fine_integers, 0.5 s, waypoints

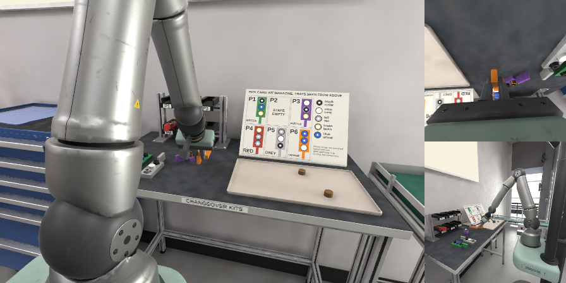R 514 3 78, 57 4 -82, -7 100 0, 11. Base. Camera -149 -199 385, 91 22 -35, 24 -97 1
51393,342,7841,-911,25314,302,1123,0,0,0

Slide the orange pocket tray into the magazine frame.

63601,5225,10140,-61,25312,61,0,-1,8,0
